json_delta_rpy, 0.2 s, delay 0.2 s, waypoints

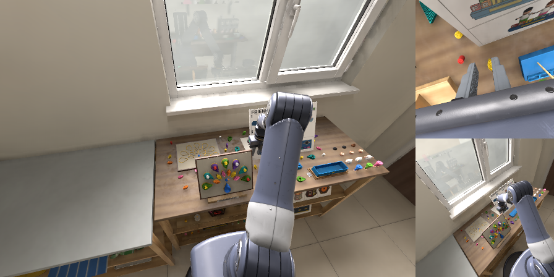R 548 -227 87, 0 0 -100, -5 -100 0, 24. Base. Camera 22 138 785, 69 -12 -71, -17 -98 0

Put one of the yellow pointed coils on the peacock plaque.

{"arm": {"position": {"x": -26.3, "y": 0.6, "z": -34.0}, "rotation": {"roll": -0.3, "pitch": -0.3, "yaw": -0.1}}, "base": {"forward": 0.3, "left": -0.3, "turn_left": 0.0}}
